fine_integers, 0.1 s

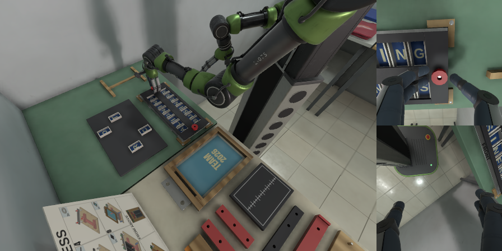R 81 -223 956, 22 0 -98, 98 0 22, 126, tips 0 -75 146, 12 74 147, -12 74 147. L 414 -237 888, 0 0 -100, 37 -93 0, 38, tips 0 28 145, 12 -27 147, -12 -27 147. Base. Camera 388 499 1534, -14 -57 -81, -98 19 4
8064,-22253,95623,21071,21061,2324,12610,0,-7498,14553,1151,7376,14669,-1151,7377,14668,41400,-23742,88836,30809,5945,-12,3782,0,2821,14546,1151,-2660,14691,-1152,-2682,14653,0,0,0

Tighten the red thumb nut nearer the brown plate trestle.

8056,-22243,95625,21075,21063,2325,12610,0,-7483,14560,1151,7360,14675,-1151,7360,14675,41418,-23728,88808,30808,5946,-2,3333,0,2417,14548,1152,-2205,14694,-1152,-2285,14656,-12,5,-1
